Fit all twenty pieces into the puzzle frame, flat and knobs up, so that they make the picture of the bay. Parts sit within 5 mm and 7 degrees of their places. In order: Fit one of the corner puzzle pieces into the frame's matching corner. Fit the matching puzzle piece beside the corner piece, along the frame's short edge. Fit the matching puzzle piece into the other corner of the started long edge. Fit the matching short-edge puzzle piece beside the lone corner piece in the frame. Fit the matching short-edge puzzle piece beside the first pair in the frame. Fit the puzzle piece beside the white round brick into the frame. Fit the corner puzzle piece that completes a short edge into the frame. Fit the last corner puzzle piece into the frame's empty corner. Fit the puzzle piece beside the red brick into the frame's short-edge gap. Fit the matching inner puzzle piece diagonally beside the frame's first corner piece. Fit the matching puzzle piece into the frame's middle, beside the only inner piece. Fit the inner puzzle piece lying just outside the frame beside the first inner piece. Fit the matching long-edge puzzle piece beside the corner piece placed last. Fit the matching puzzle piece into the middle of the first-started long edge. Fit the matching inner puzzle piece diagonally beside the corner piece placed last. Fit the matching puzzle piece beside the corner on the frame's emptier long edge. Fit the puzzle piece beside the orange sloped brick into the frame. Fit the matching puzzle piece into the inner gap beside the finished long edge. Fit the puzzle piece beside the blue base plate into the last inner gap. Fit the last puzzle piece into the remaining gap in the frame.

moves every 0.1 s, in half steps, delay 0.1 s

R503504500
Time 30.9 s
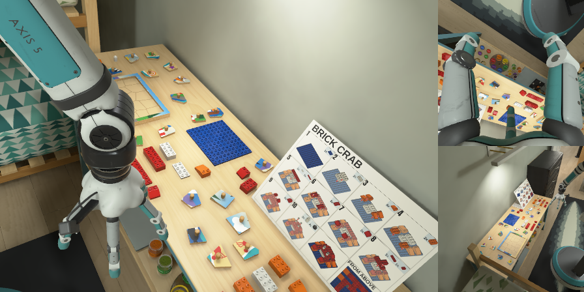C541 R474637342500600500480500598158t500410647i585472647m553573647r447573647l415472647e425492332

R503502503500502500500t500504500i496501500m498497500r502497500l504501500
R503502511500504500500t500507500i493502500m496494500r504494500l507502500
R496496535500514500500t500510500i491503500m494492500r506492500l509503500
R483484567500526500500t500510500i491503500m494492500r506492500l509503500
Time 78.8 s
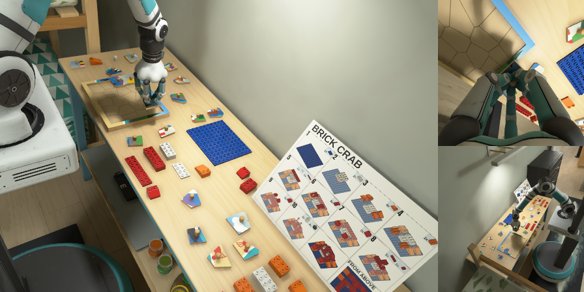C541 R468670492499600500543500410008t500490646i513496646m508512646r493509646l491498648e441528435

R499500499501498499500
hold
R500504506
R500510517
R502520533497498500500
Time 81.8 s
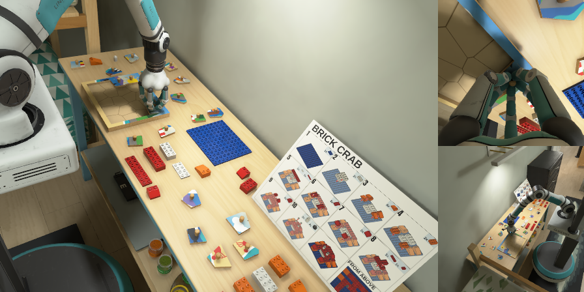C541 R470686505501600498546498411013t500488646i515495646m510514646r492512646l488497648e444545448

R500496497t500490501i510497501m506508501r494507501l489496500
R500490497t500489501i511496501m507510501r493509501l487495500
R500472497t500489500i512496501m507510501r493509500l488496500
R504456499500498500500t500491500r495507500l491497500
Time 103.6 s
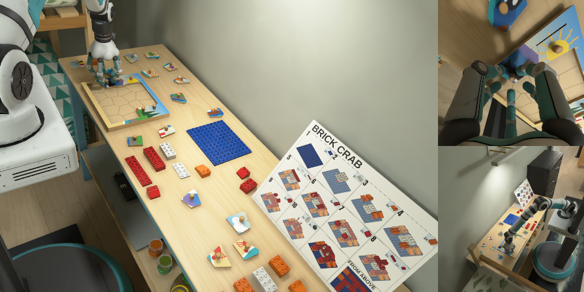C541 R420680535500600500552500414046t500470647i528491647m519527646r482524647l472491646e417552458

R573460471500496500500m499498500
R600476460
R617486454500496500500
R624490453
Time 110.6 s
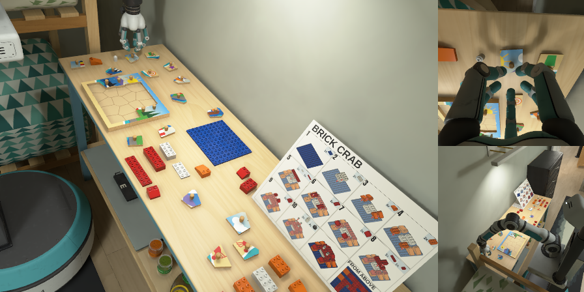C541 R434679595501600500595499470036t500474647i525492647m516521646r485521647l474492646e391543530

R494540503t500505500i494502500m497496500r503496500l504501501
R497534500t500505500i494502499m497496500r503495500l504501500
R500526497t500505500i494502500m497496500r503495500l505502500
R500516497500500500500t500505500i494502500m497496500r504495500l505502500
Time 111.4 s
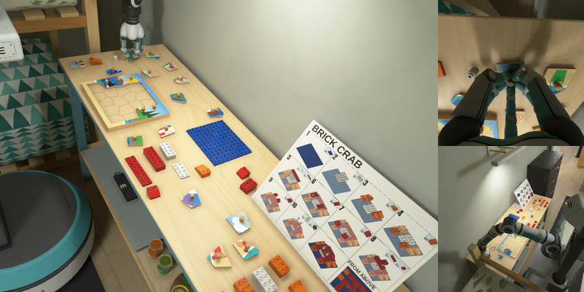C541 R433690597500600500595500469012t500487647i512496648m509512647r492511648l484495647e392551534

Rt500500499i499500498m496495499l506502499
Rt500504498i494502497m498497498r504495497l503501498
Rt500509496i488504495m495493495r507490495l507502495
Rt500513494i483505491m492489491r510486491l513504492
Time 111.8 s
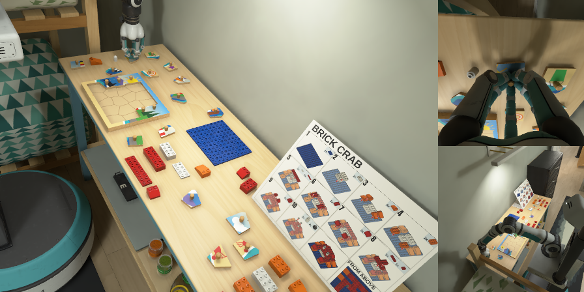C541 R433689597500600500595500469010t500487647i512496648m508510648r492511648l487496648e392551534

R500498497t500514492i481506488m490486489r512484488l516505490
R500484497
R499464496i482506489r512484489
R500444489500504500500
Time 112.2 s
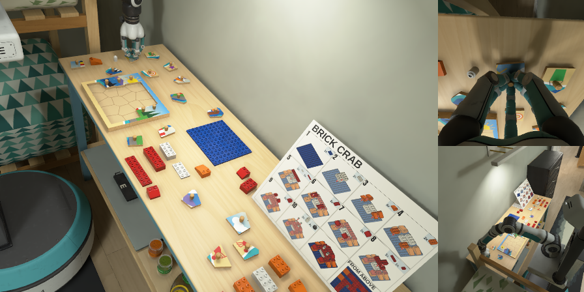C541 R433688598500600500595500469008t500489647i510497648m507510647r492510648l488497647e392550534

R501432479500514500500
R501436453501534501500
R500452422501554501500
R503472394500576500500
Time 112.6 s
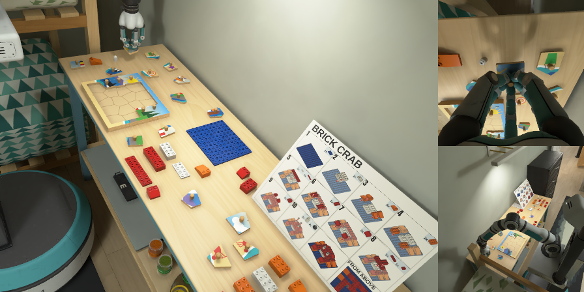C541 R433675593500600500591500458008t500489647i510497648m507510647r493510648l488497647e389539527

R504488375499590501500
R504496367499596501500
R502498366500598500500
R501496367500596500500
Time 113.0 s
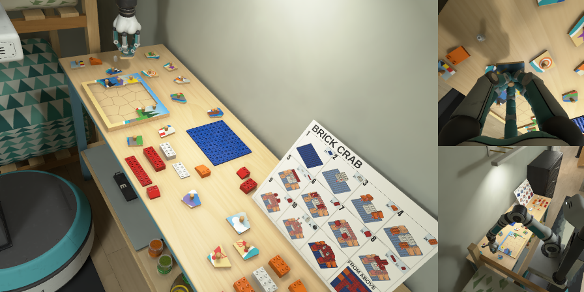C541 R433671568500600500548500412008t500489647i510497648m507510647r493510648l488497647e390528515

R501496370500594500500
R502498385499582501500
R503498408499566501500
R502500441500542500500
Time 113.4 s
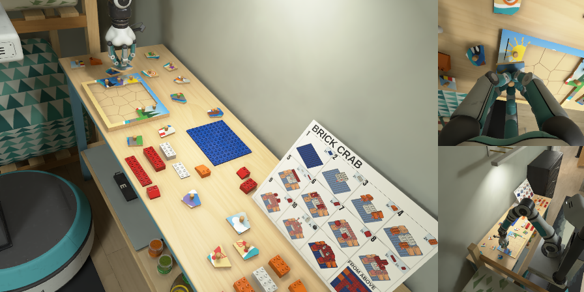C541 R433670541500600500481500402008t500489647i510497648m507510647r493510648l488497647e390521502

R500500469500520500500
R500500489499508501500
hold
hold
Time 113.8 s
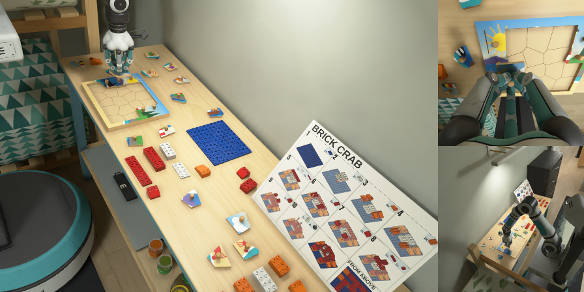C541 R433670533500600500460500408008t500489647i510497648m507510647r493510648l488497647e390519498

hold
R514508500
R530516504
R545528508501502501500
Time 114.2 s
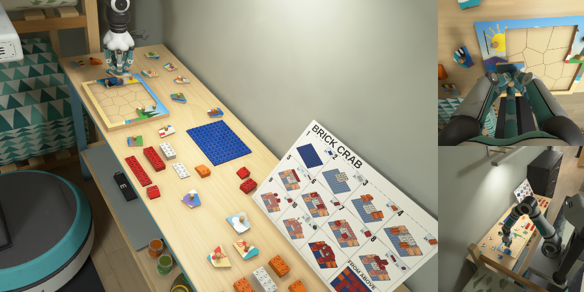C541 R434670534500600499460499408008t500489647i510497648m507510647r493510648l488497647e391520499

R551536511500504500500t500512493m491485490r512484488
R547544509500504500500
R535544507
R520540503
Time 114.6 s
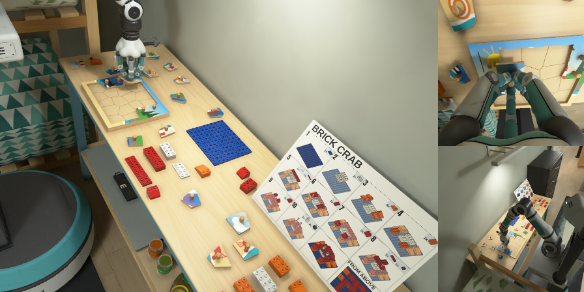C541 R444678536499600499458499409008t500489647i510497648m507510647r493510648l488497647e400528502

R507532498
R500524497
R499518496
R499514501
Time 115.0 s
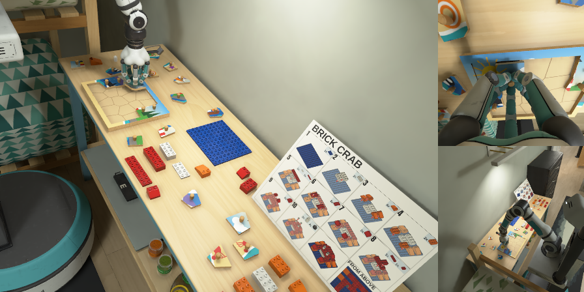C541 R447685537500600499458499409008t500489647i510497648m507510647r493510648l488497647e404533504

R497510503
R497506503
R499502501
R499502501
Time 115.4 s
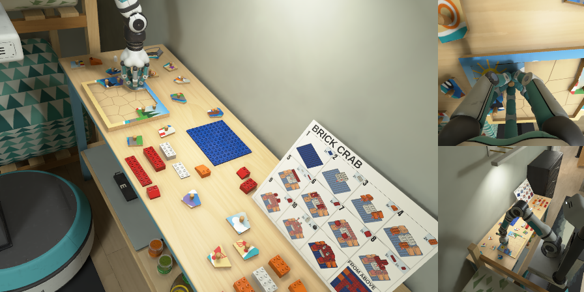C541 R447687538500600499458499409008t500489647i511497648m507510647r493510648l488497647e405535506

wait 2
Rt500506497i491504495m495492495r506491495l508502496
R500500500t500499500i500501500m500499500r500499500l500500501
Ri501500500m500501500r499500500l499500500
Rm500500499r500500499
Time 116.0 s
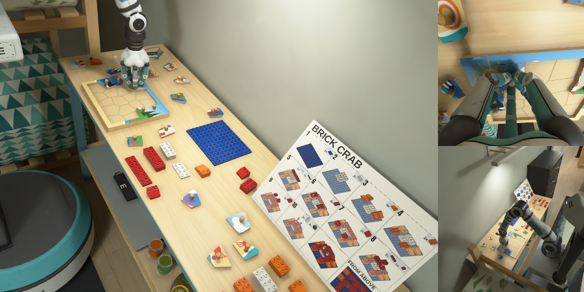C541 R447686538500600499458499409011t500488648i512497649m508511648r492511649l488497647e405535506

Rt500499500i500499499m500500499r500500499l499499499
R500502497i500499499m500500499r500500499
Rt500495500i504498499m502503499r497503499l495498500
Rt500493499i508497498m504506498r495506498l492497500
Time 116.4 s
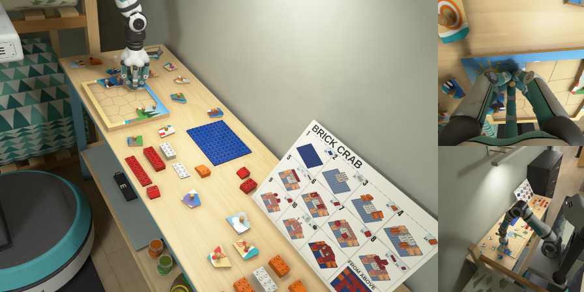C541 R446686538500600499458499409013t500487647i513496648m509513648r492512648l487496646e405535506

R500496497t500491499i510496499m506508498r494508498l490497500
R500490497t500490500i510496500m506508500r494508500l489496501
R499472496t500489500i510497500m506508501r494508500l489496500
R500456497501498501500t500492500i508498500m504506501l492497500
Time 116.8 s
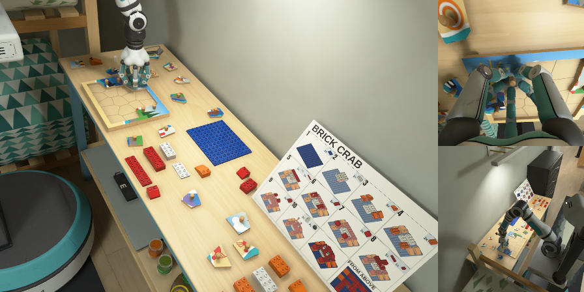C541 R447685539500600499458499409031t500477647i522493647m514520646r486519646l477493646e404534506

R503446503501484501500t500495500r497504500l496499500
R503450511500468500500i502499500
R507466524500444500500
R510484535500422500500
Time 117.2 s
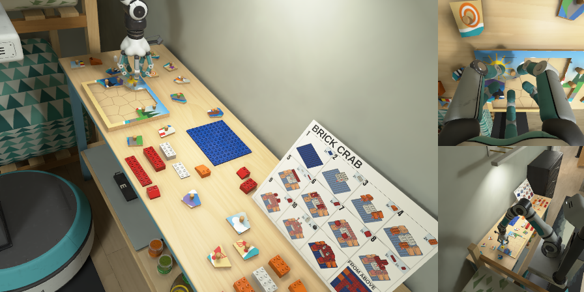C541 R447675540500600500469500405046t500469647i530491647m518525647r482525646l470490647e399527503

R511496541500408500500
R512500542500402500500
R512500542501398501500
R512500542501398501500
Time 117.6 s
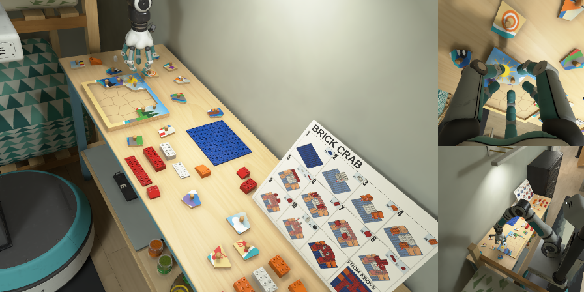C541 R449673549501600499533499406047t500469647i530490646m518525647r482526647l470491647e398529506

R511502544500400500500
R511502544500400500500
R512500542501398501500
R512500542501398501500
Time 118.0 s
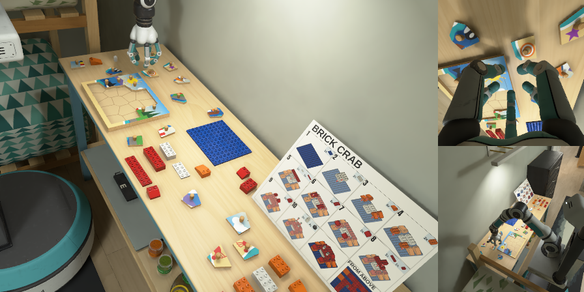C541 R452673559500600499589499454047t500469647i530490646m518525647r482526647l470491647e399533511

R512500542500400500500
R511502544500400500500
R511500544501398501500
R512500542501398501500
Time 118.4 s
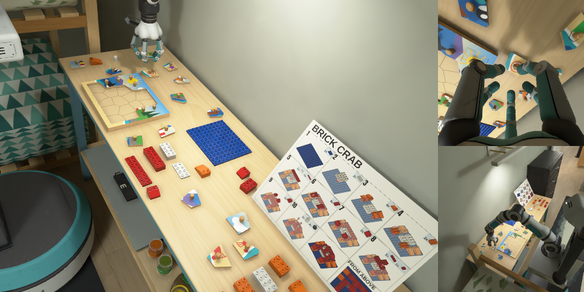C541 R455672569500600499596500528047t500469647i530490646m518525647r482526647l470491647e400537516

R512500542501400499500
R512502542501400499500
R512502542500398500500
R512500542500398500500
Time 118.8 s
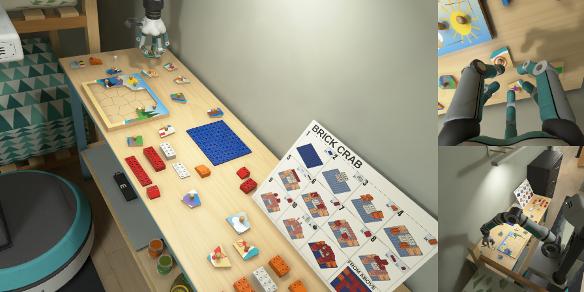C541 R457672579500600500551500586047t500469647i530490646m518525647r482526647l470491647e401542520

R511500544500400500500
R511500544501400501500
R512500542501398501500
R511502541500398500500
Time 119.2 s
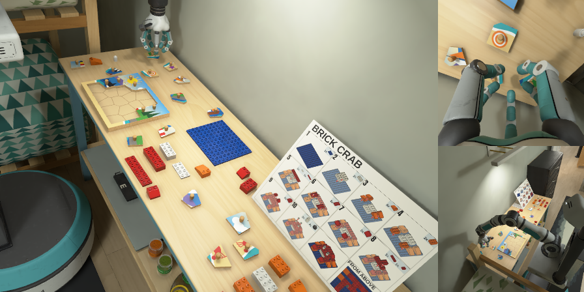C541 R461672591500600500468500595047t500469647i530490646m518525647r482526647l470491647e402551526

R509504542501400499500
R509504539501402499500
R508504532500414500500
R506506525500432500500
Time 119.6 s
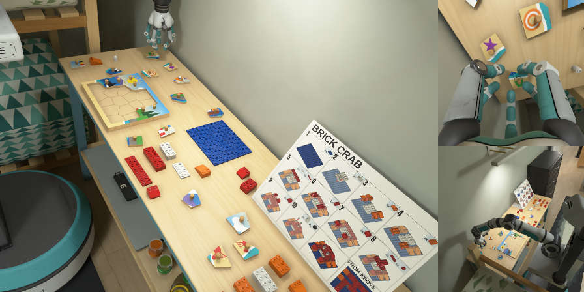C541 R463673600500600500417500556047t500469647i530490646m518525647r482526647l470491647e403557529

R503506514501456501500
R500504503501478501500
R500500497501492499500
R499500496501498499500
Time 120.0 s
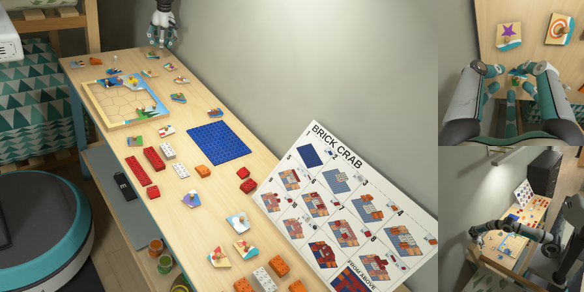C541 R464674604499600499403499523047t500469647i530490646m518525647r482526647l470491647e403563531

hold
hold
R512504481t500502500i499500500m499498500r501499500l502500500
R528512466500502500500t500505500i496501500m497496500r503496500l505501500
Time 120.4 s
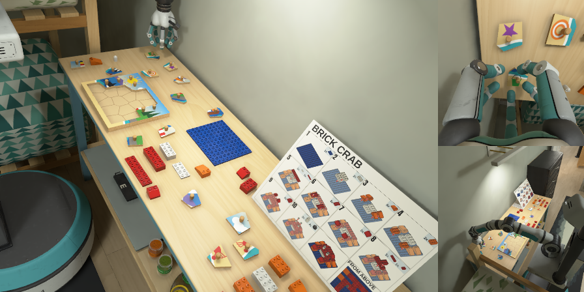C541 R465674603500600500403500522046t500469647i529490646m518525647r482526647l470491647e404562531

R542524451t500505500m497496500
R547534446501502501500t500505500i496502500m497496500r503496500l505502500
R537540453501502501500t500505500i495502500m497496500r503496500l505502500
R524542467t500505500m497496500r503496500l505502500
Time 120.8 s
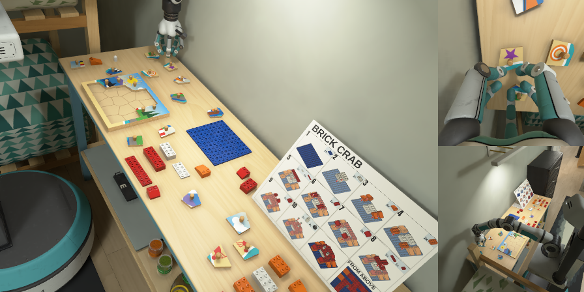C541 R474680595499600500403499524036t500475647i525492647m515521647r485521647l475492647e408566528

R510540481t500505500i495501500m497495500r503496500l505502500
R503534491t500505500i495501500m497495500r503496500l505502500
R497524494t500505500i495502500m497495500r503495500l505502500
R496516496t500506500i495502500m496495500r503495500l506502500
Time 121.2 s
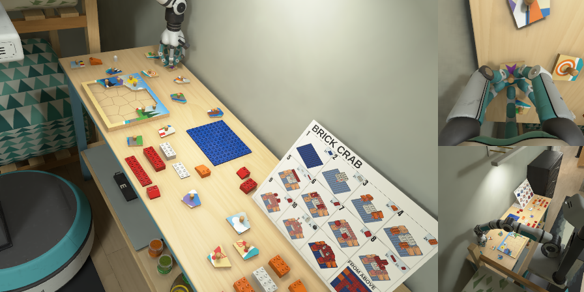C541 R476688592499600500403499524023t500481647i520493647m512516647r488517647l481494647e411572527

R496506496501500499500t500506500i495502500m496495500r503495500l506501500
Rt500506500i495502500m496495500r504495500l506502500
Rt500506499i495502499m496495499r504495499l506502499
R499500496500500500500t500501499i494502499m499498499r504495499l506502499
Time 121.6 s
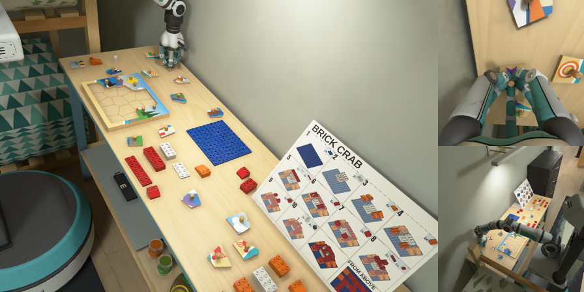C541 R476689592500600500403500524010t500488648i513496647m508511648r492511648l487496648e411573527

Ri495501500r501499499l501500499
Rt500504498i498500498m496495497r503496497l504501497
Rt500509496i492502495m492490494r506491494l510503494
Rt500512494i487504491m489486491r509487491l516505491
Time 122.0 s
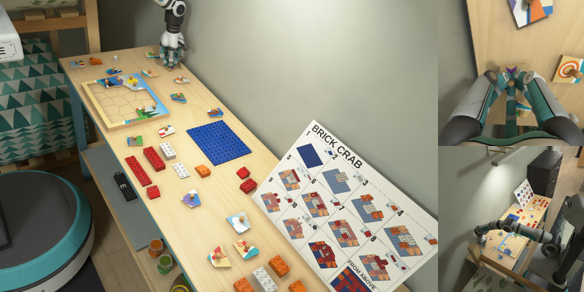C541 R476690592500600500403500525009t500488647i512496647m508510648r493511647l488496647e411573527

R497496494t500513493i485505490m488485489r510486490l517506490
R497482494
R497464494i486505491
R493444490500504500500
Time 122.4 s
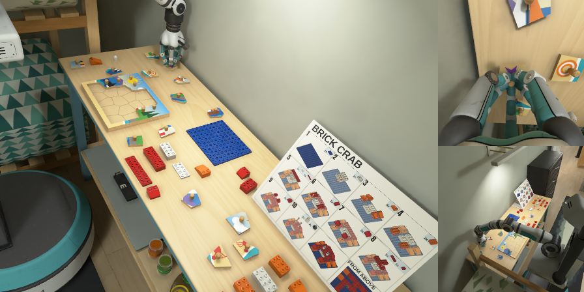C541 R476687592500600500403500525008t500489647i511496646m508510648r493510647l489497647e411572527

R486432483500512500500
R470436462500530500500
R451452441501548501500
R437474425501562501500
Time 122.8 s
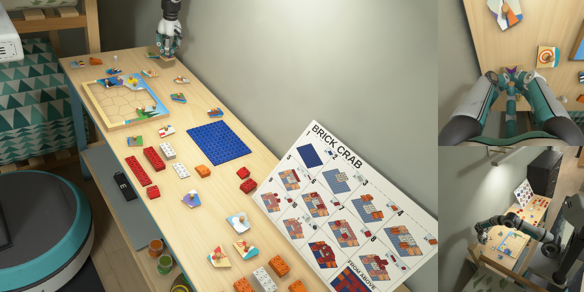C541 R471674587500600500408500540008t500489647i511496646m508510648r493510647l489497647e408558524

R429490415500570500500
R422498408499578501500
R416498402500584503500
R414498397500586503500
